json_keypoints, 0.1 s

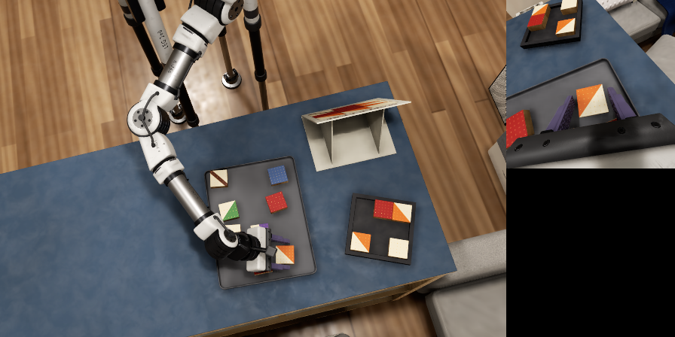R 814 -225 28, 39 56 -73, 81 -59 -2, 61. Base. Camera 1032 -360 1433, -32 14 -94, 58 81 -7
{"arm": {"points": [766.9, -291.5, 115.7, 781.0, -201.1, 28.2, 846.3, -248.5, 27.0]}, "base": [0.0, 0.0, 0.000]}

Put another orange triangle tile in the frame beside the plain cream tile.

{"arm": {"points": [766.7, -291.5, 116.0, 790.2, -207.9, 28.3, 836.8, -241.8, 27.4]}}
